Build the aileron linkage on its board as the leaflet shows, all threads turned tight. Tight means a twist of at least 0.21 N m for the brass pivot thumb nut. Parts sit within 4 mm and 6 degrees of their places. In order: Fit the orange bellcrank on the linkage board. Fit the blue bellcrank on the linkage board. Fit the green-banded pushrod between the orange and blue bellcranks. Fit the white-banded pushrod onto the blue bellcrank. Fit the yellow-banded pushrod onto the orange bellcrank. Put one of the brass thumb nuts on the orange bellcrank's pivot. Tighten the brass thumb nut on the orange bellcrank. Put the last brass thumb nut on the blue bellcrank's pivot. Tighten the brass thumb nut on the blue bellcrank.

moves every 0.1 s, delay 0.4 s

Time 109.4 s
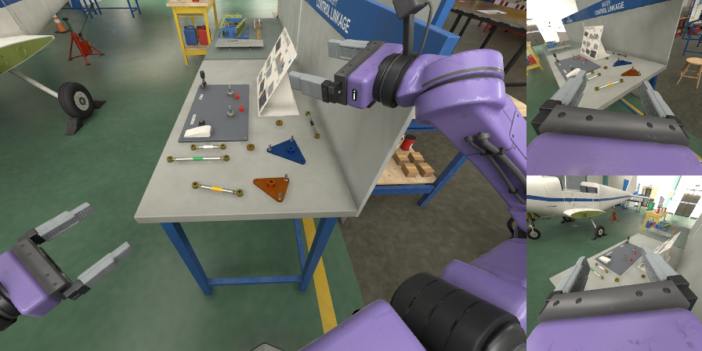C546 R522536355435511575570471565094e620582292 L434584300556507582578529444094e379583175 E474546

hold
E506501
E523502
E549505
E578508
E605511
E629513
E649515
E663516
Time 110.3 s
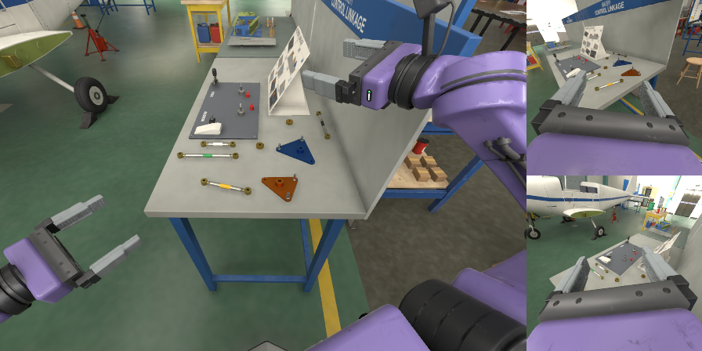C546 R531536353441511580575471559094e624581282 L439584306563507578573529438094e375583185 E478546

E671517
E672518
E667517
E656516
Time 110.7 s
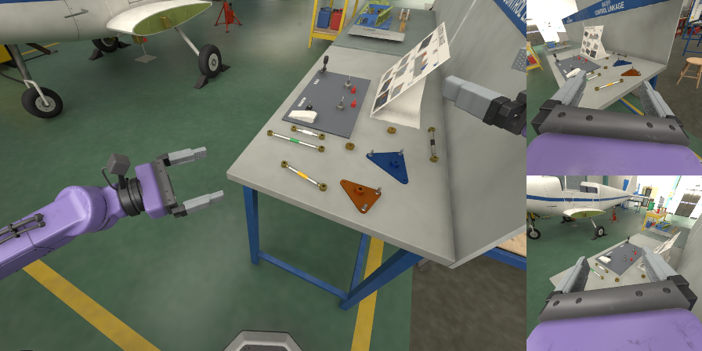C549 R587535324487511599595471516094e634580217 L483583327592507538534529411094e369582251 E507549

E638514
E616512
E589509
E558506
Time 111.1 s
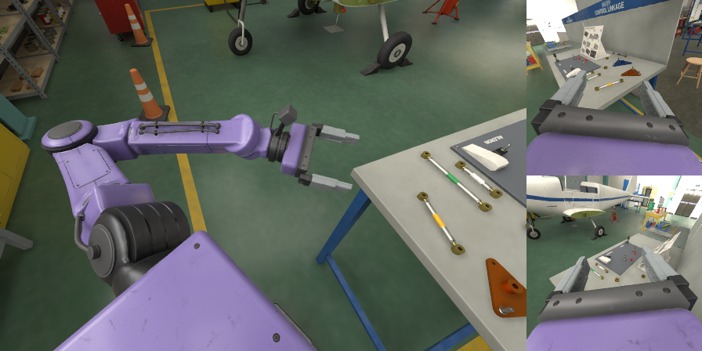C553 R627533244556511582581471449094e592579132 L552582315594507467466529411094e416581335 E549554

hold
hold
hold
hold
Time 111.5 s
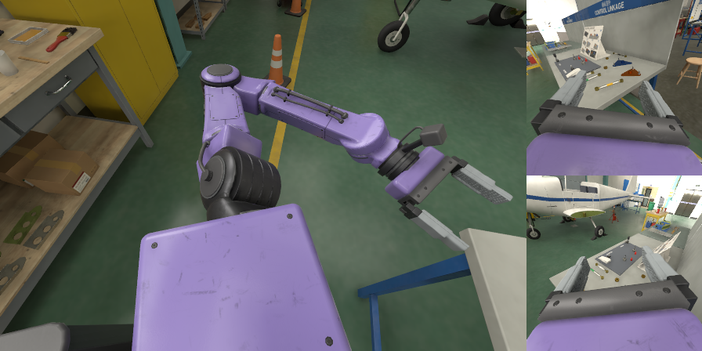C556 R615532178590511542543471414094e528578101 L588581278563507423425529441094e482580365 E580557

hold
hold
hold
E495499
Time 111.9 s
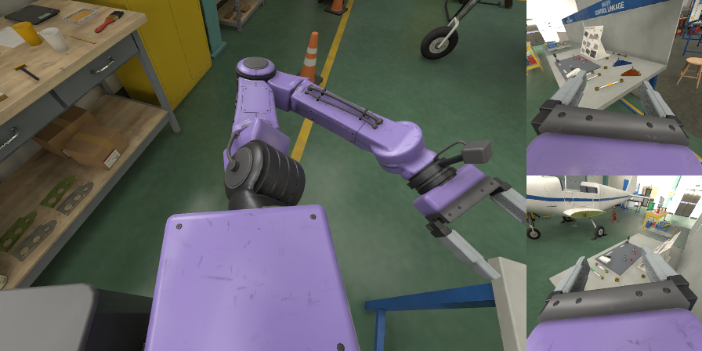C557 R609532166594511532534471410094e514578099 L592581268555507417419529449094e496579366 E586557

E478498
E453495
E423492
E394488
E369486
E349484
E336482
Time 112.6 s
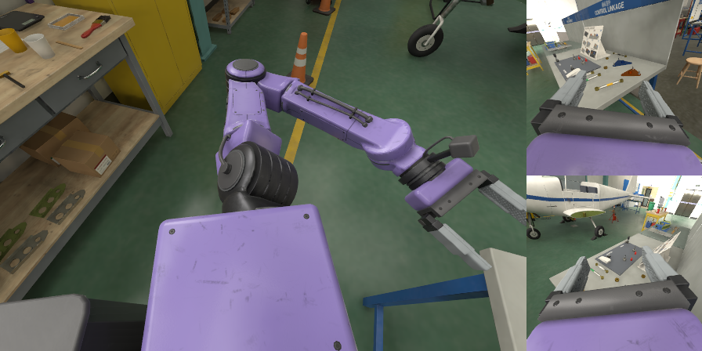C556 R614532174591511539540471413094e524578100 L589581275561507421423529443094e486580366 E582557

E329481
E330481
E338483
E353484
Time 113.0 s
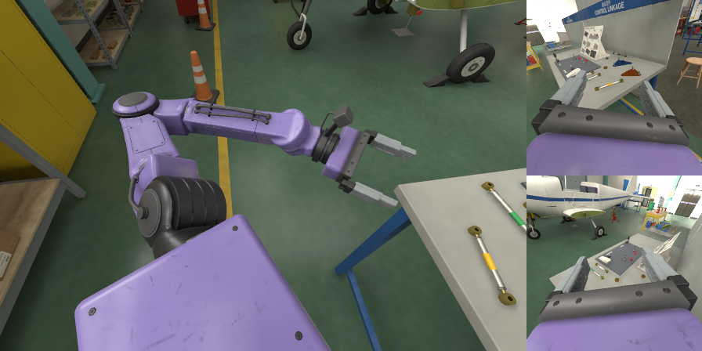C553 R628533236561511578578471444094e585579127 L557582311592507461460529413094e423581341 E553554

E373486
E399489
E430493
E460496
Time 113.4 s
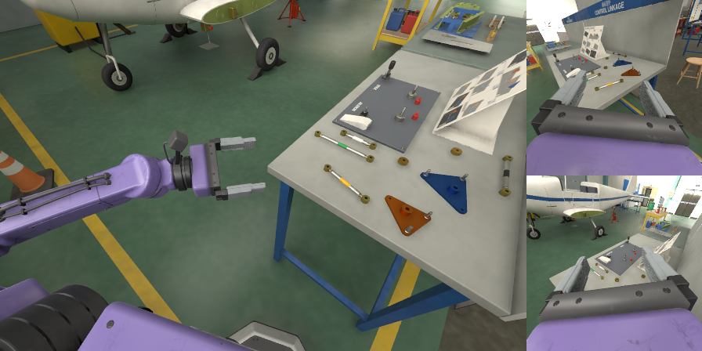C549 R593535317494511599595471509094e633580208 L490583328595507531528529409094e370582261 E511549

hold
hold
hold
hold
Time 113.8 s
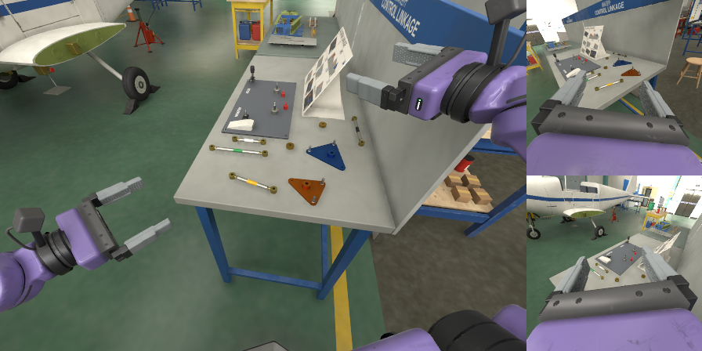C546 R543536349449511585580471552094e629581271 L446584311570507571567529432094e371583196 E484546

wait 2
B499500501
B496500507
B491500517
B485500528
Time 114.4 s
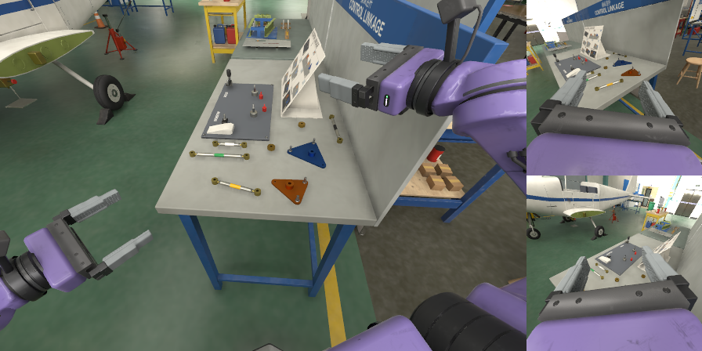C545 R535536352443511582577471557094e626582279 L441584307565507576571529436094e374583188 E480546

R499499498 B479499538
L499499497 B474499548
B469498556
R500499499 B465498562
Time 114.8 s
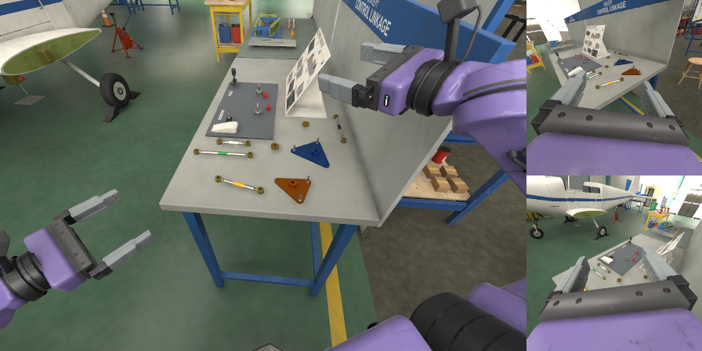C546 R535536352443511582577472557094e626581278 L441584307565507576571529436094e373583189 E480546

B461498568
R500499498 B458497573
B456497579
R500500499 B455497581
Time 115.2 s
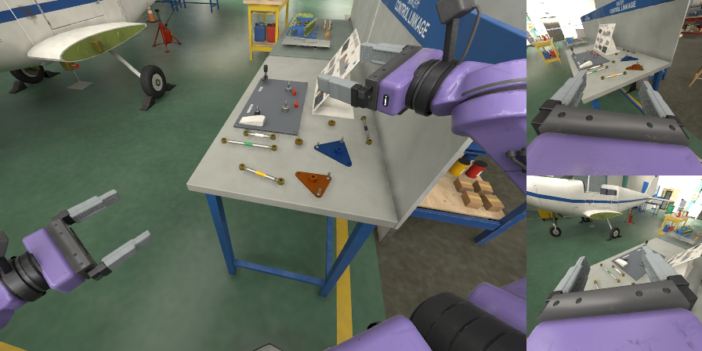C546 R535536352443511582577471557094e627581277 L441584307565507576571529436094e373583192 E480546

L500500500 B454497581
B454496581
R501500500 B456496579
B458497575
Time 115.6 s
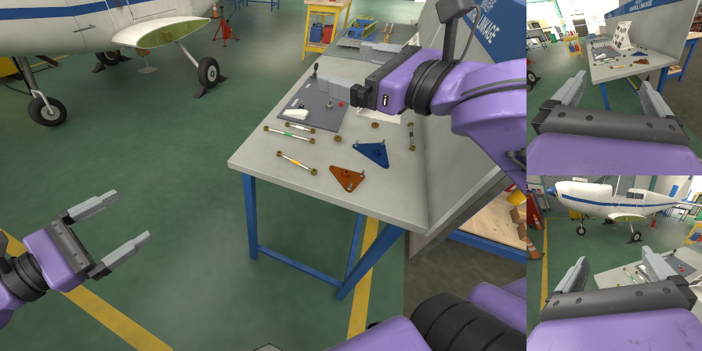C545 R534536352443511582577471557094e627581278 L441584307565507576571529436094e372584194 E480546

B460497569
B463497565
B467498558
R501500500 B472498549
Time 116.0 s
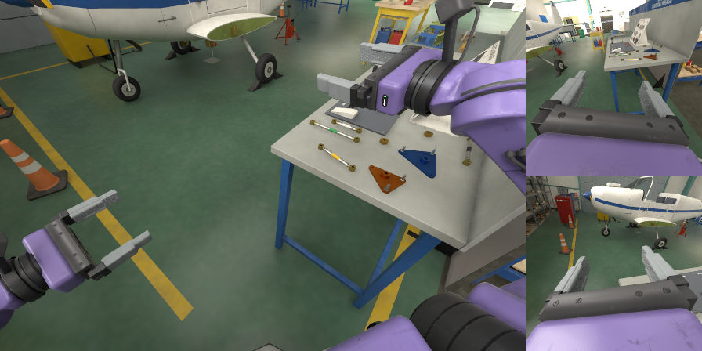C545 R534536352443511582577471557094e627581278 L441584307565507576571529436094e372584194 E480546

B477498540
L501500502 B482499531
R501501502 B488499520
B494499511
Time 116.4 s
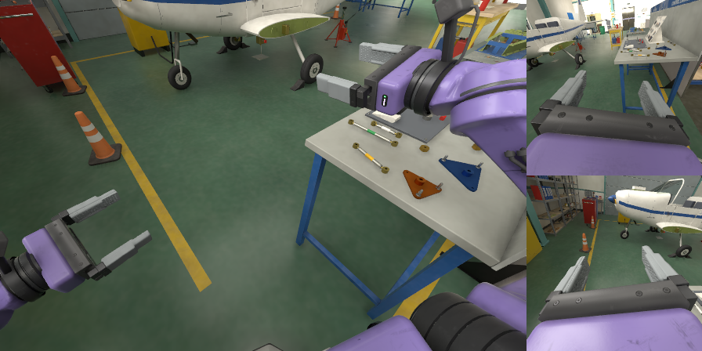C545 R534536352443511582577471557094e626581279 L441584307565507576571529436094e373584192 E480546

R501501502 L501501502 B499499504
B504499500
R500500501 B508499499
B512499499
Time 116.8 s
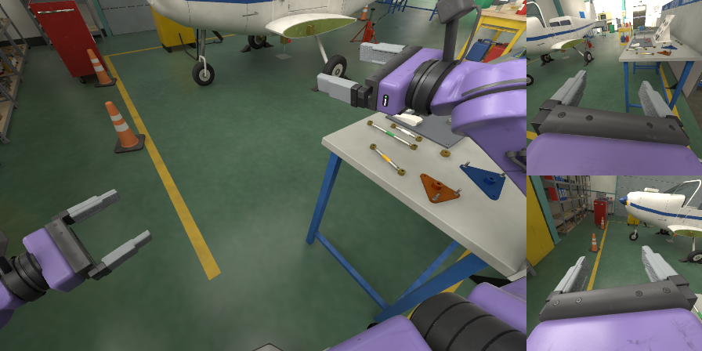C545 R534536352443511582577471557094e626581279 L441584307565507576571529436094e373584189 E480546

B516499499
B520499498
B524499497
B528499496
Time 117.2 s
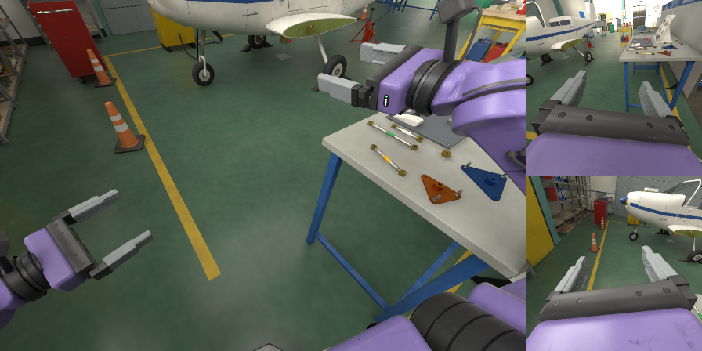C545 R535536352443511582577471557094e626582279 L441584307565507576571529436094e374583187 E480546

B532499496
B535500496
B538500495
B542500492
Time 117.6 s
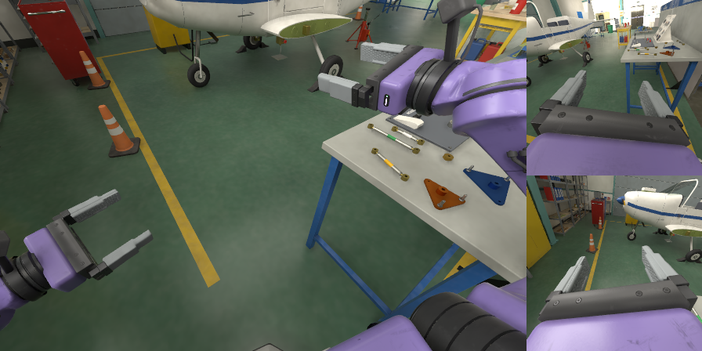C545 R535536352443511582577471557094e626581278 L441584307565507576571529436094e374583186 E480546

B545500490
B548500490
B552500488
B555500486
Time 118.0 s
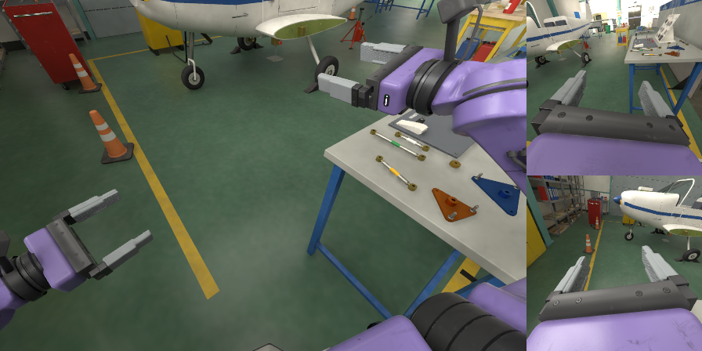C545 R535536352443511582577471557094e626581278 L441584307565507576571529436094e375583185 E480546

B557500485
B560499484
B563499482
B565499482
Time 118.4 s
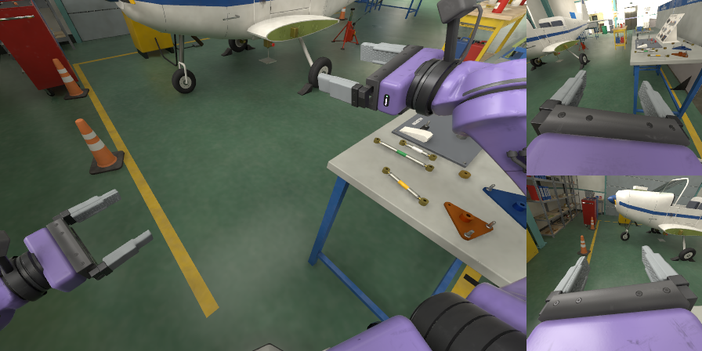C545 R535536352443511582577471557094e626582277 L441584307565507576571529436094e375583185 E480546

B566499482
B568499481
R501500500 B571499480
B573499479
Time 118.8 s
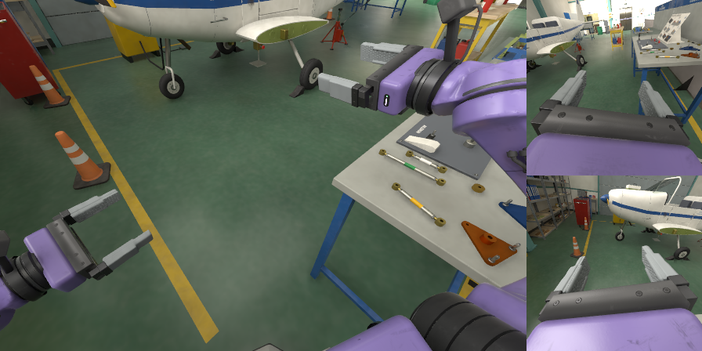C545 R535536352443511582577471557094e627581277 L441584307565507576571529436094e375583184 E480546

B574499478
B574499478
B575499478
B576498477
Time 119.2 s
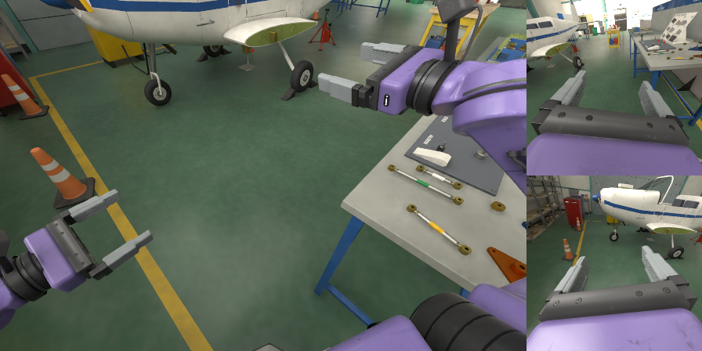C545 R535536352443511582577471557094e627582277 L441584307565507576571529436094e375583184 E480546

B577498477
L501500501 B578498478
B578499479
B578499478
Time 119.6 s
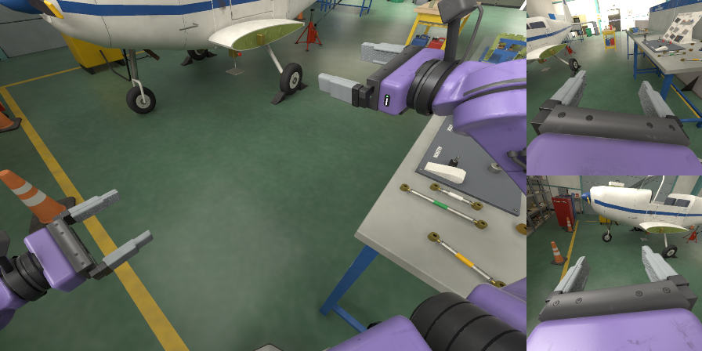C545 R535536352443511582577471557094e627582276 L441584307565507576571529436094e375583183 E480546

B577498478
B577498477
B576498478
B575499480
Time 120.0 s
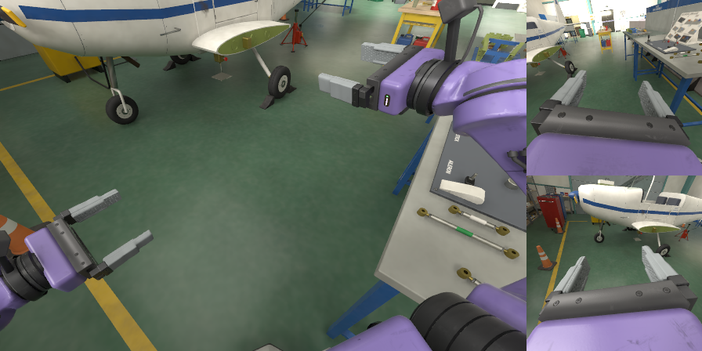C545 R535536352443511582577471557094e627582276 L442584307565507576571529436094e375583183 E480546

B574498479
B573498479
B572498479
B570499482
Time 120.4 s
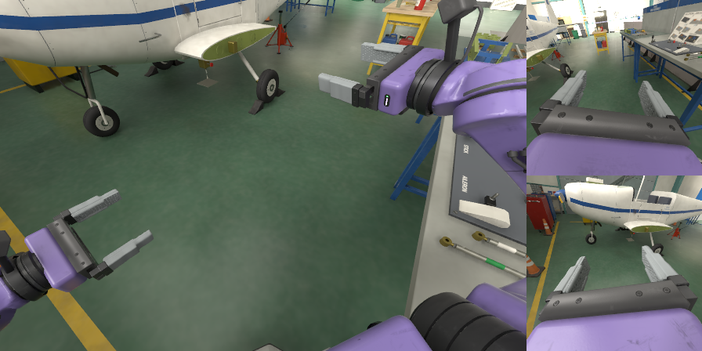C545 R535536352443511582577471557094e627582276 L442584307565507576571529436094e375583183 E480546

B568499482
L499500499 B566499481
B563499481
R500500499 B561499482
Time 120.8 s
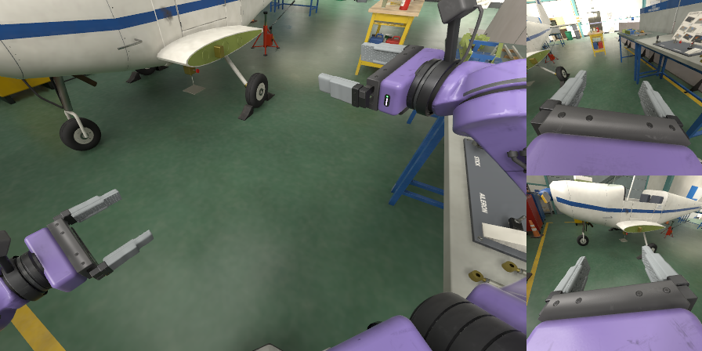C545 R535536352443511582577471557094e627582276 L442584307565507576571529436094e375583183 E480546

B559499483
B556499484
B553499485
B550499486
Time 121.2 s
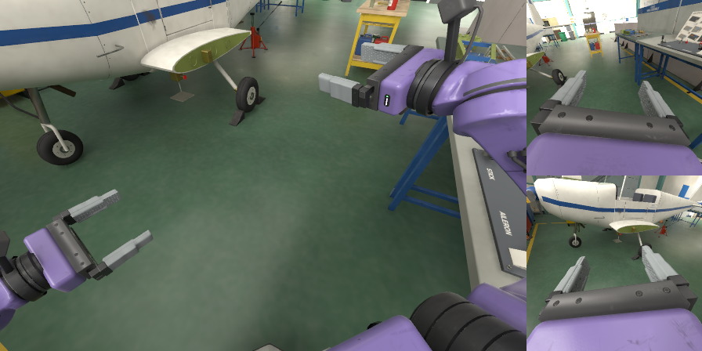C546 R535536352443511582577471557094e627582276 L441584307565507576571529436094e375583184 E480546

L501499499 B547499487
B544499488
B540499489
B537499491
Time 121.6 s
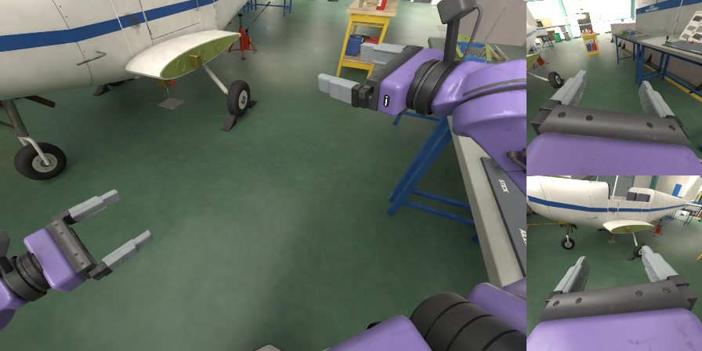C546 R535536352443511582577471557094e627582277 L441585307565507576571529436094e375583184 E480546

B533500492
B530500493
B526500493
B522500494
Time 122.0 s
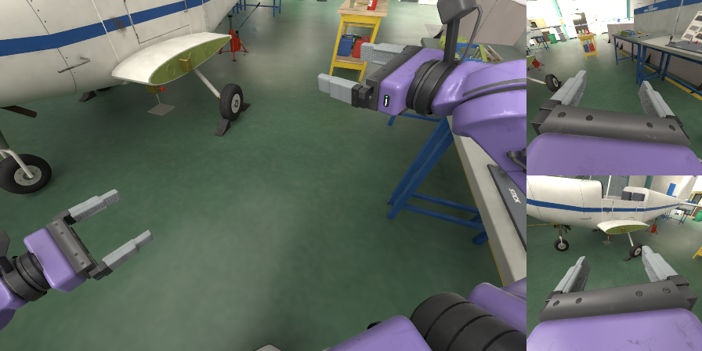C546 R535536352443511582577471557094e626581277 L441584307565507576571529436094e375583185 E480546

B518500496
B514500496
B510500496
B506500496
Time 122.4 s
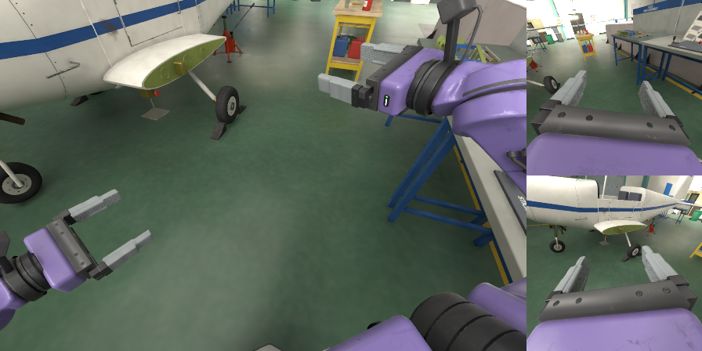C546 R535536352443511582577471557094e626582278 L441584307565507576571529436094e374583186 E480546

hold
B502500495
B505500491
B510500485
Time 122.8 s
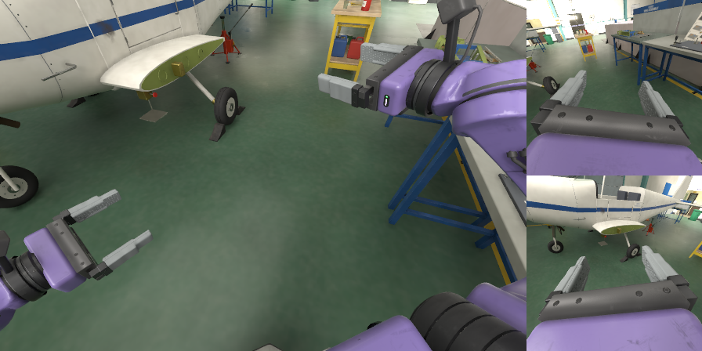C546 R535536352443511582577471557094e626582278 L441584307565507576571529436094e374583187 E480546

B514500481
B518499477
R501500501 B522499472
B526499468
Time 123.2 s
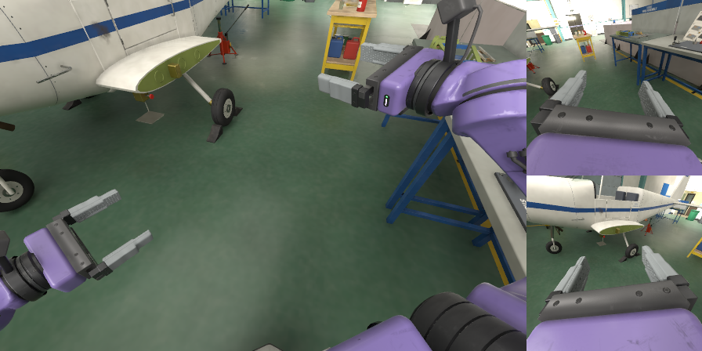C545 R535536352443511582577471557094e625582280 L441584307565507576571529436094e374583187 E480546

B530499464
B533499458
L500501502 B536498453
L501500501 B540498448
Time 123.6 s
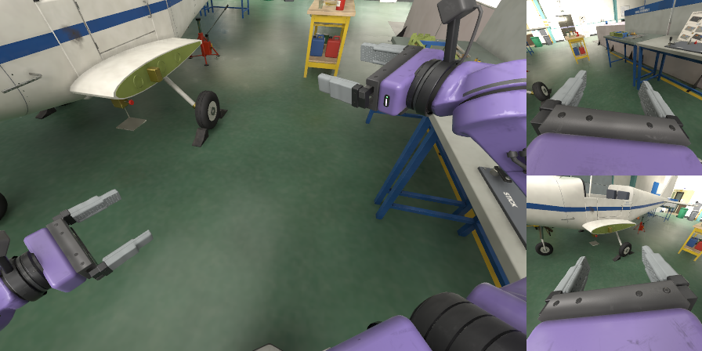C545 R535536352443511582577471557094e626582279 L441584307565507576571529436094e375583185 E480546

B543498445
R501501501 B546497441
B549497435
L501500501 B551497432
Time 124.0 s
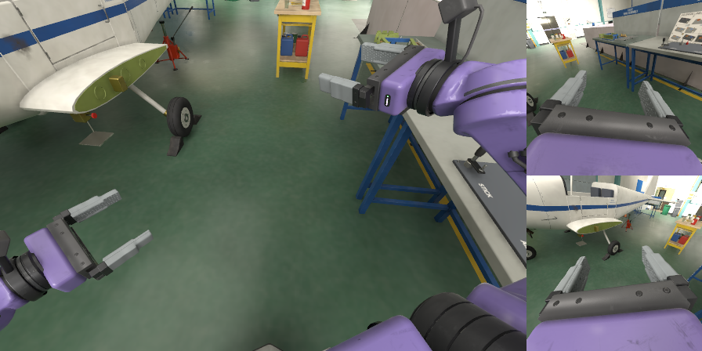C545 R535536352443511582577471557094e626582279 L442584307565507576571529436094e375583183 E480546

B554496430
B556496426
B558496424
B560495422
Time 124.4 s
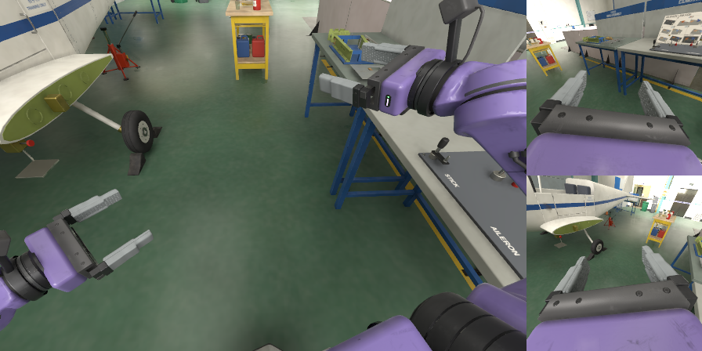C545 R535536352443511582577471557094e626582279 L442584307565507576571529436094e376583183 E480546

B562495419
B563495418
B564495417
R502500500 B565494414
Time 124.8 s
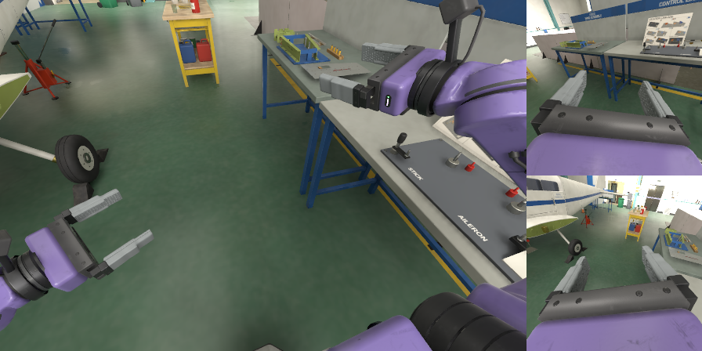C545 R535536352443511582577471557094e625582279 L442584307565507576571529436094e376583181 E480546

B566494414
B566494414
B566494415
B566494414
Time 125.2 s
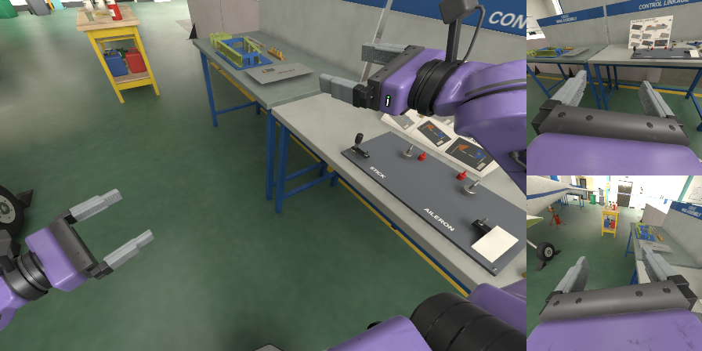C545 R535536352443511582577471557094e625582279 L442584307565507576571529436094e376583181 E480546

B566494415
B565494416
B564494417
R501500500 B564494420
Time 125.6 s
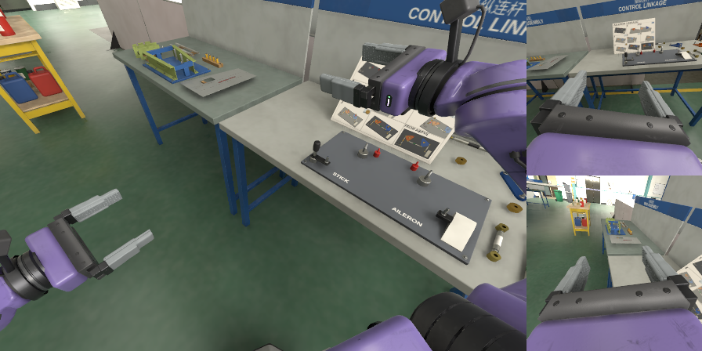C545 R535536352443511582577471557094e626582279 L442584307565507576571529436094e376583181 E480546

B563495422
B561495425
B558495426
B557495429
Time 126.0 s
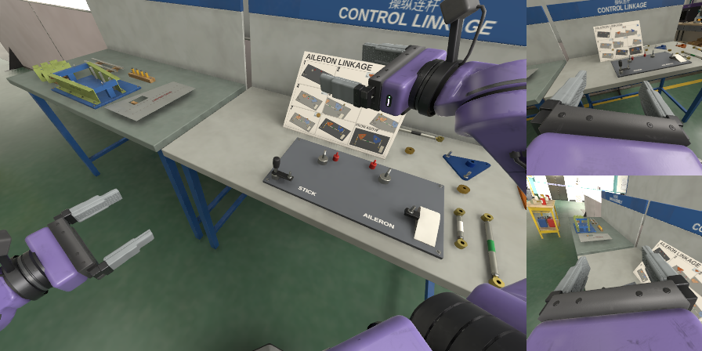C545 R535536352443511582577471557094e626582279 L442584307565507576571529436094e376583181 E480546

B555496433
B552496437
B549497439
B547497443
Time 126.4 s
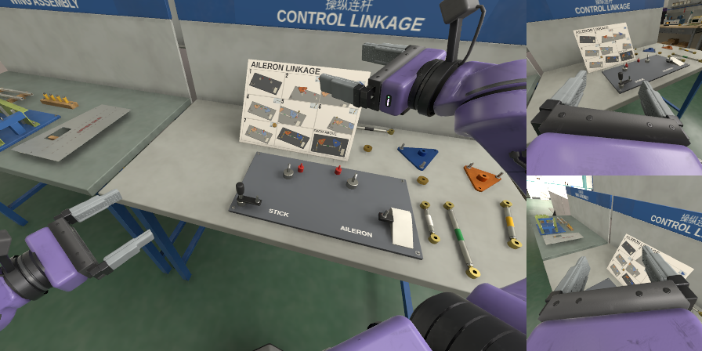C546 R535536352443511582577471557094e626582279 L442584307565507576571529436094e376583181 E480546

B545497447
R500500500 B541498451
B538498457
B534499460
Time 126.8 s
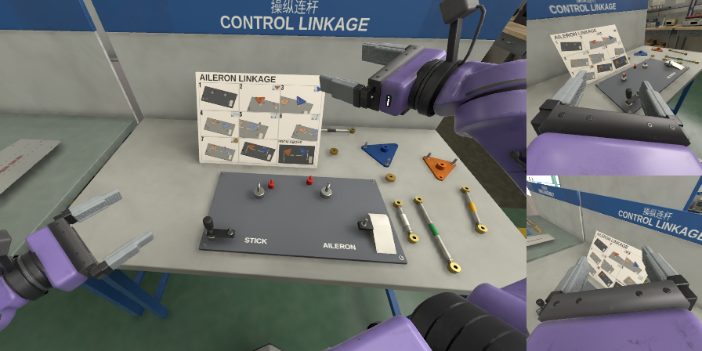C546 R535536352443511582577471557094e626582279 L442584307565507576571529436094e375583183 E480546

B531499464
B527499469
L500500499 B524499473
B520500478
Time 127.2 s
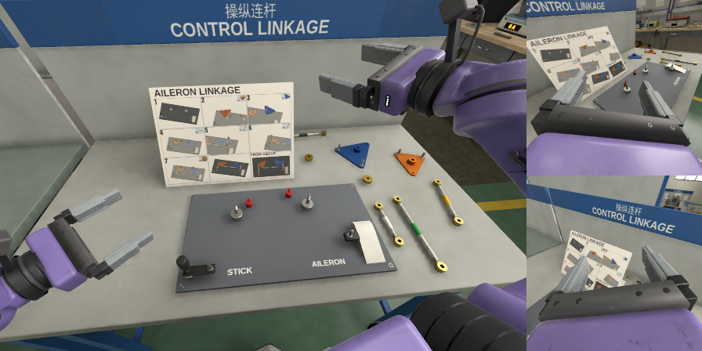C546 R535536352443511582577471557094e626582279 L442584307565507576571529436094e375583184 E480546

R499499499 B516500483
L499499498 B512500486
B508500489
B504500494
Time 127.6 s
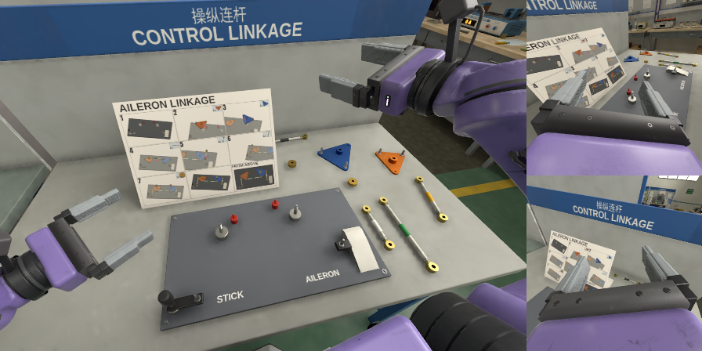C546 R535536352443511582577472557094e626582278 L442584307565507576571529436094e374583186 E480546

hold
hold
B500500500
R498500500499499502500
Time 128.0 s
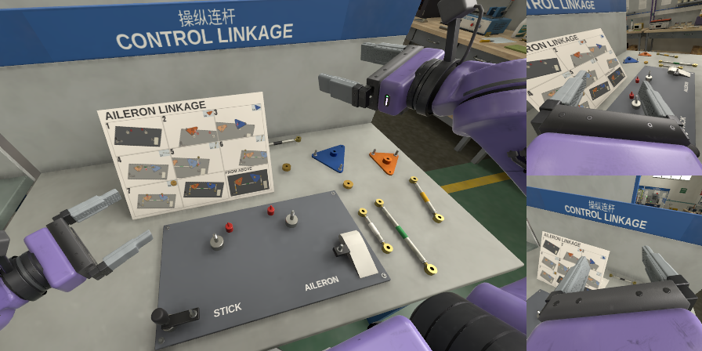C546 R535536352443511582577472557094e626582278 L441584307565507576571529436094e374583187 E480546

R494501500495497506500
R487502498489494512500
R480501495483490520500
R473500493476487528500
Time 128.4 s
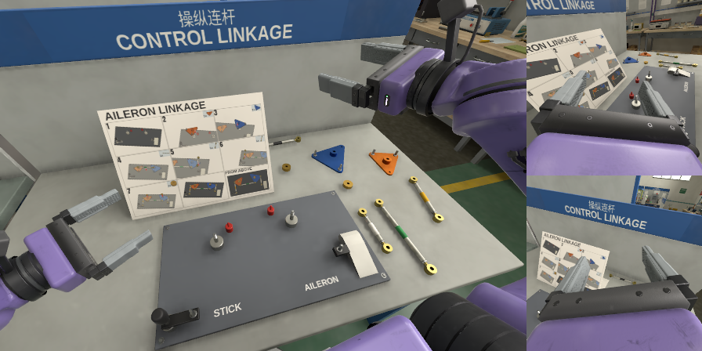C545 R535536352443511582577471557094e626582279 L441584307565507576571529436094e374583188 E480546

R469497492468485536500
R467493491459483543500
R467486491451482549500
R470478494442481554500
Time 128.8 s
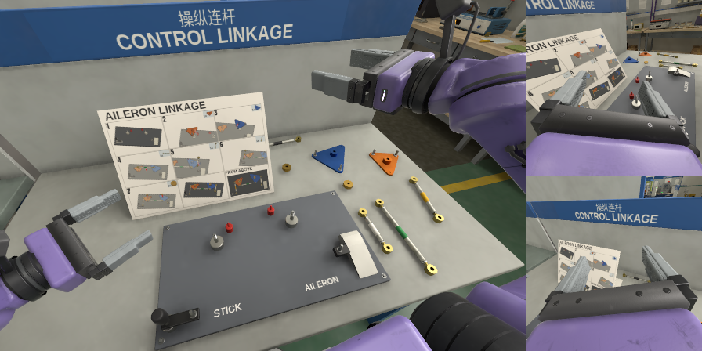C545 R530536351435512575575493566094e626581280 L441584307565507576571529436094e374583188 E480546

R476470501434481559500
R486464512427482563500
R497461527420483567500
R509461544416484570500
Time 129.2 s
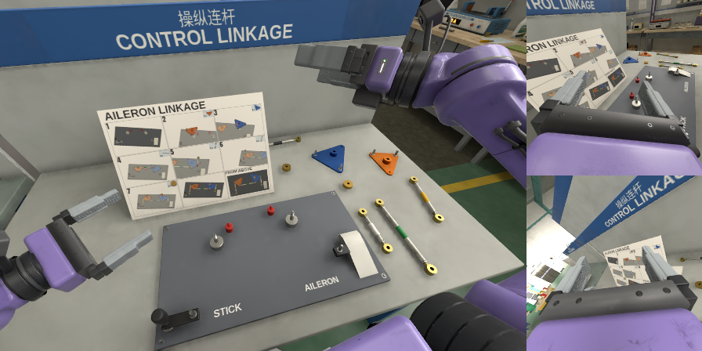C545 R518533348416506554546561564094e625578282 L441584307565507576571529436094e374583188 E480546

R522467562413485575500
R536480580412487579500
R550498593412491583500e492481510
R562520601415497586500e491479510
